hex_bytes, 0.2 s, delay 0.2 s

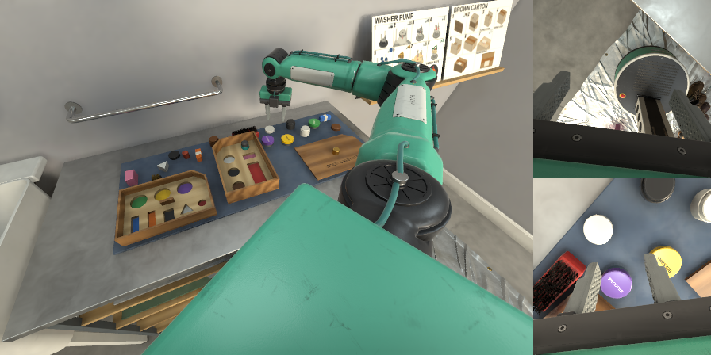R 32 464 705, 2 99 10, 98 0 -21, 48. L -515 223 -57, 0 100 0, 64 0 76, 110. Base. Head -50 50. Camera 568, -1 77 64, 100 1 0

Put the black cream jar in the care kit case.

9938FA8377EB76D8F38FA800800800800800800000800800800800800
